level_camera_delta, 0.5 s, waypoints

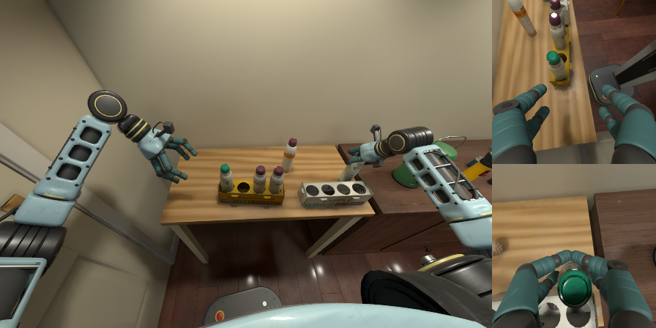R 441 475 454, 2 86 52, 100 0 -4, 0, tips 19 -9 126, 19 2 123, -19 29 131, -19 -28 131. L -187 374 329, 57 82 -6, -10 0 -100, 76, tips 19 46 131, 19 -46 132, -19 -46 131, -19 46 131. Base. Head -12 48. Camera 617, 0 75 67, 100 0 0

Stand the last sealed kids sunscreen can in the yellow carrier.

R500500500500500500530t500486505i500521508m500487499r500510499 L500500500500500500501t500500500i500500500m500500500
